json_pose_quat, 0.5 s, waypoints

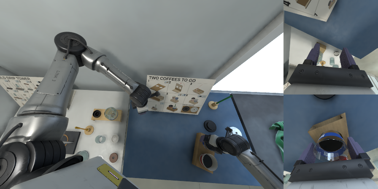R 414 -340 861, 0 0 -100, -4 -100 0, 88. L 363 127 978, 0 0 -100, -68 -74 0, 60. Base. Camera 213 32 1521, 38 22 -90, 51 -86 0
{"right": {"position": [0.414, -0.340, 0.861], "rotation": [0.000, -1.000, 0.020, 0.001], "gripper": 0.088}, "left": {"position": [0.363, 0.127, 0.978], "rotation": [0.000, 0.931, -0.364, 0.000], "gripper": 0.060}, "base": [0.000, 0.000, 0.000]}

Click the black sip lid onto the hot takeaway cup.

{"right": {"position": [0.482, -0.348, 0.906], "rotation": [0.000, -0.983, 0.182, -0.001], "gripper": 0.072}, "left": {"position": [0.363, 0.126, 0.978], "rotation": [0.001, 0.931, -0.365, 0.000]}}
